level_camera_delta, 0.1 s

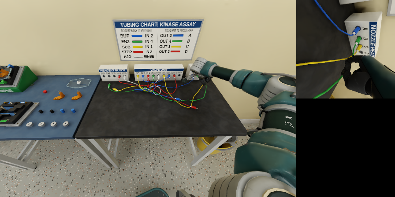R 397 461 554, 68 69 -27, 14 24 96, 0, tips 33 78 94, 29 110 122, 5 40 64, -10 37 59, -22 37 54. Base. Head -20 46. Camera 535, 0 72 69, 100 0 0

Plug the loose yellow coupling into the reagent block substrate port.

R502499497499500500500t500500501i500498500m500500500r500500501l500500500 B500500500
